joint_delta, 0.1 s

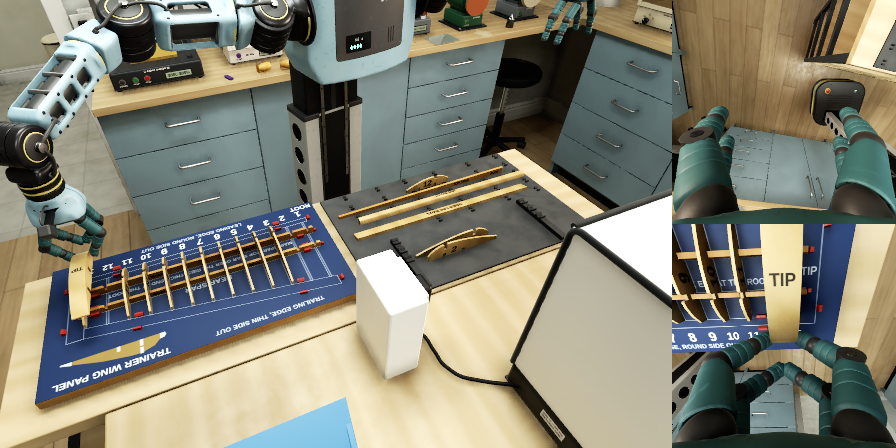R joints 50 105 -76 62 -70 77 -122, 216 -731 955, -6 2 -100, -23 -97 -1, 19, tips 18 -18 129, 19 18 130, -19 5 125, -19 -5 126. L joints 57 115 -46 111 -73 97 -87, 303 505 1111, 0 0 -100, 0 -100 0, 112, tips 19 66 131, 19 -66 131, -19 -66 131, -19 66 131. Torso joints 731. Base. Camera 946 -637 1482, -64 40 -66, 55 83 -3

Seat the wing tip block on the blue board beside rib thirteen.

R498460503397501515421485t500527486i500459472m500474480r500527481 L500500500500499500500500 B500500500
